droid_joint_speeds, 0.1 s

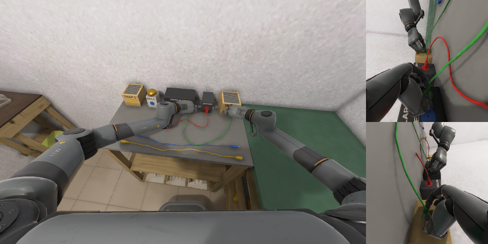R joints 13 59 -34 83 -42 19 44, 634 -292 892, 74 -5 -67, 26 94 22, 2, tips 17 33 108, 25 57 109, 6 46 63, -14 43 56. L joints 50 35 -76 75 -10 0 23, 666 -49 893, 73 -19 -66, 4 97 -23, 1, tips 17 -33 108, 25 -57 109, 6 -45 63, -14 -43 56. Torso joints 700. Camera 122 0 1448, 62 -1 -79, -1 -100 0

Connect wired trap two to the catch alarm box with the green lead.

[-0.06, 0.03, 0.03, 0.07, 0.00, -0.02, 0.00, 0.98, 0.000, -0.020, 0.001, 0.000, 0.020, 0.001, 0.000, 0.000, 0.000, 0.000, 0.000, 0.000, -0.01, 0.02, 0.00, 0.03, -0.01, -0.02, 0.00, 0.98, 0.010, 0.010, 0.000, 0.000, -0.020, 0.000, 0.000, 0.000, 0.000, 0.000, 0.000, 0.000, 0.000]
